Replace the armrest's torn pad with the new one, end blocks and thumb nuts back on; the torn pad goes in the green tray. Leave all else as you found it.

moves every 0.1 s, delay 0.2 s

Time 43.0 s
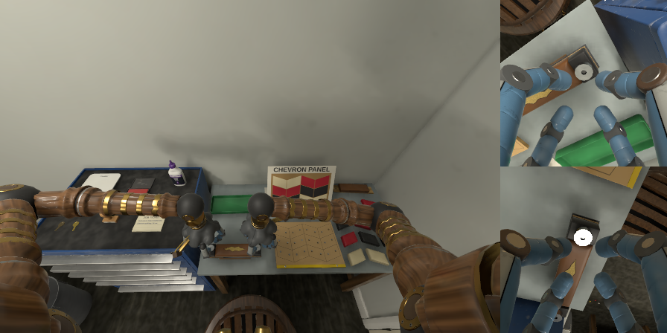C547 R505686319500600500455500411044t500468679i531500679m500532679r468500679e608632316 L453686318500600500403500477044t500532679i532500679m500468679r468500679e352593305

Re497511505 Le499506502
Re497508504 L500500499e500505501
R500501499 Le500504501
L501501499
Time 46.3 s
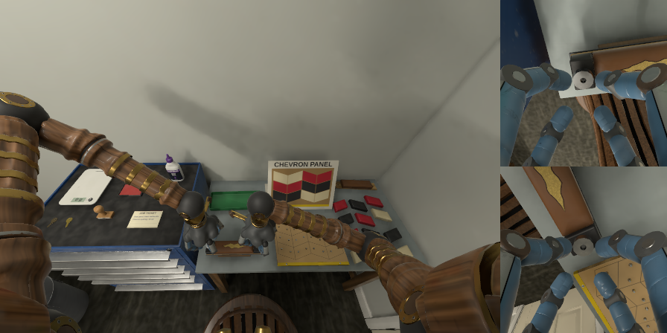C547 R505685319500600500594499535044t500468679i531500679m500532679r468500679e600652298 L453685318500600499579500561044t500532679i532500679m500468679r468500679e374548329

R501500499500500500500
R501503500e503495506 L500503499
R500511500e509489510 L500511499
R500519499e512488510 L500519500
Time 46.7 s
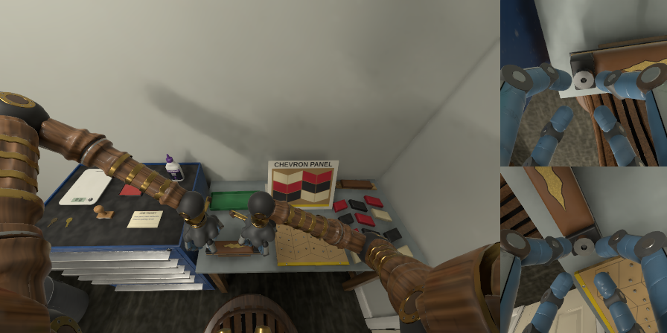C547 R505685319500600500594500535044t500468679i531500679m500532679r468500679e600652298 L453685318500600499579500561044t500532679i532500679m500468679r468500679e374548329

R501521499e509493503 L501521500e498525501
R501518500e506498497 L501519499e492529497
R500512499 L500514498e490526495
R500508498 L500508498e492518495
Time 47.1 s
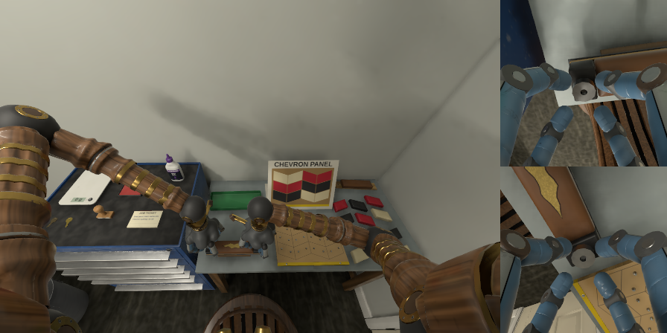C547 R505693319501600500594500535044t500468679i531500679m500532679r468500679e604648301 L453693318500600499579501561044t500532679i532500679m500468679r468500679e373555329

L501503499
hold
R501499500
L500500499
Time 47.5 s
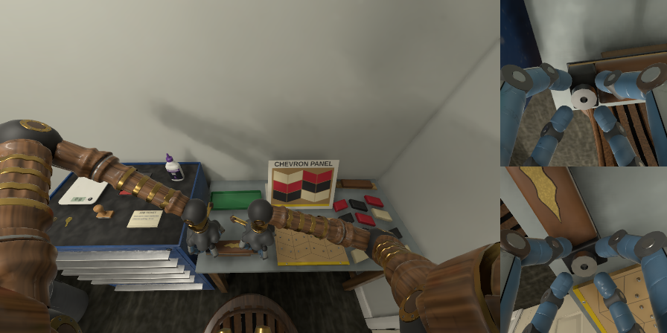C547 R505696319500600500594500535044t500468679i531500679m500532679r468500679e605648300 L453696318500600499579500561044t500532679i532500679m500468679r468500679e370563328

hold
hold
R500499498
hold
hold
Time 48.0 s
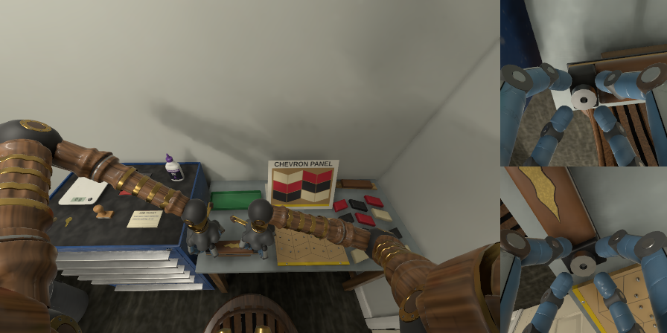C547 R505696319500600500594500535044t500468679i531500679m500532679r468500679e605648300 L453696318500600499579500561044t500532679i532500679m500468679r468500679e370563328

R501499499500501500500t500501500i499500500m500499500r501500500 L501499499500501500500t500498500i499500500m500501500r501500500
Rt500507500i493500500m500493500r507500500 L501499499500502500500t500493500i493500500m500506500r507500500
R500500499500502500500t500512500i488500500m500488500r512500500 Lt500488500i488500500m500512500r512500500
R500500499t500507500i494500500m500494500r506500500 L500500499501502500500t500494500i489500500m500512500r511500500
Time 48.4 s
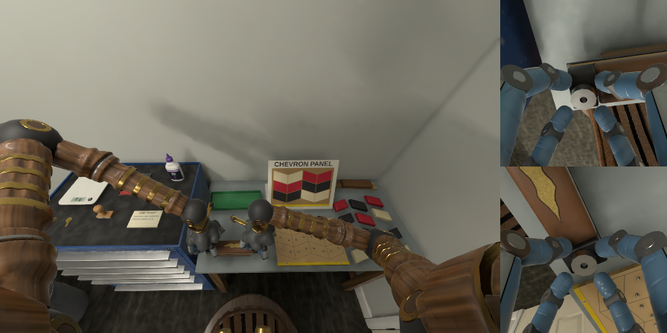C547 R506696319500600500594500534043t500469679i531500679m500531679r469500679e605649300 L453696318500600499580500560042t500530679i531500679m500469679r469500679e370563328

R500499499500501500500t500504498i493500497m500493497r507500497 Lt500494500m500506500
R501499499500502500500t500507495i487500493m500488493r512500493 L500499499500501500500t500496498i496500498m500503498r504500498
Rt500509495i486500493m500486493r513500493 L500500499500502500500t500491496i489500494m500510494r511500494
R500499499500498500500m500488495r511500495 L500500499500498500500t500487493i482500490m500517490r518500490
